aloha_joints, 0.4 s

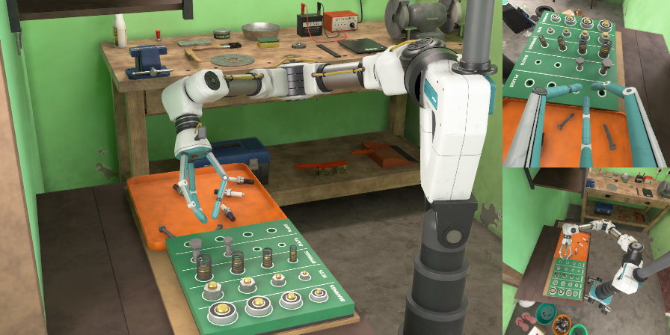R joints 70 39 -65 100 108 -77 58, 539 1 99, -22 63 -74, 97 5 -25, 20, tips 0 -16 200, 15 8 200, -14 8 200. Torso joints 358. Base. Camera 401 1334 825, 3 -91 -41, -100 -3 -1
[1.224, 0.688, -1.139, 1.754, 1.893, -1.352, 1.010, 0.12, 0.000, -0.016, 0.200, 0.015, 0.008, 0.200, -0.014, 0.008, 0.200, 0.358, 0.000, 0.000, 0.000]

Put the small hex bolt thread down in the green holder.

[1.269, 0.709, -1.187, 1.850, 1.765, -1.422, 0.803, 0.12, 0.000, -0.017, 0.200, 0.015, 0.008, 0.200, -0.014, 0.008, 0.200, 0.358, 0.000, 0.000, 0.000]
